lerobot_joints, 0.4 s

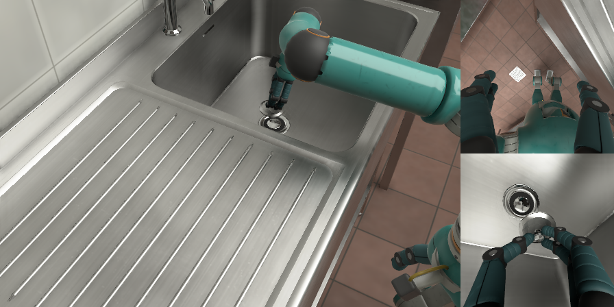R joints 133 51 119 102 94 77 -17, 347 -627 114, 29 2 -96, 26 96 10, 11, tips 0 -14 144, 12 15 146, -12 14 146. L joints 158 65 -80 95 -53 109 -20, 439 124 450, 0 0 -100, 0 -100 0, 126, tips 0 75 145, 12 -74 147, -12 -74 147. Torso joints 290. Camera 734 297 1007, -19 -64 -74, -96 28 0
{"right_j1.pos": 132.6, "right_j2.pos": 50.9, "right_j3.pos": 118.9, "right_j4.pos": 101.8, "right_j5.pos": 93.9, "right_j6.pos": 76.8, "right_j7.pos": -17.5, "right_grip.pos": 9, "right_thumb_x.pos": 0.0, "right_thumb_y.pos": -13.6, "right_thumb_z.pos": 144.3, "right_index_x.pos": 11.5, "right_index_y.pos": 15.0, "right_index_z.pos": 146.0, "right_middle_x.pos": -11.5, "right_middle_y.pos": 13.9, "right_middle_z.pos": 146.0, "left_j1.pos": 157.8, "left_j2.pos": 65.3, "left_j3.pos": -79.8, "left_j4.pos": 95.1, "left_j5.pos": -53.0, "left_j6.pos": 108.6, "left_j7.pos": -19.6, "left_grip.pos": 100, "left_thumb_x.pos": 0.0, "left_thumb_y.pos": 75.1, "left_thumb_z.pos": 145.4, "left_index_x.pos": 11.5, "left_index_y.pos": -74.0, "left_index_z.pos": 146.6, "left_middle_x.pos": -11.5, "left_middle_y.pos": -74.0, "left_middle_z.pos": 146.6, "t1.pos": 290.5}

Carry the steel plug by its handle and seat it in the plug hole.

{"right_j1.pos": 132.0, "right_j2.pos": 51.2, "right_j3.pos": 119.5, "right_j4.pos": 101.6, "right_j5.pos": 94.3, "right_j6.pos": 76.5, "right_j7.pos": -17.8, "right_grip.pos": 0, "right_thumb_x.pos": 0.0, "right_thumb_y.pos": -4.9, "right_thumb_z.pos": 140.5, "right_index_x.pos": 11.5, "right_index_y.pos": 7.1, "right_index_z.pos": 143.1, "right_middle_x.pos": -11.5, "right_middle_y.pos": 7.0, "right_middle_z.pos": 143.7, "left_j1.pos": 157.8, "left_j2.pos": 65.3, "left_j3.pos": -79.8, "left_j4.pos": 95.1, "left_j5.pos": -53.0, "left_j6.pos": 108.6, "left_j7.pos": -19.6, "left_grip.pos": 100, "left_thumb_x.pos": 0.0, "left_thumb_y.pos": 75.1, "left_thumb_z.pos": 145.4, "left_index_x.pos": 11.5, "left_index_y.pos": -74.0, "left_index_z.pos": 146.6, "left_middle_x.pos": -11.5, "left_middle_y.pos": -74.0, "left_middle_z.pos": 146.6, "t1.pos": 290.5}
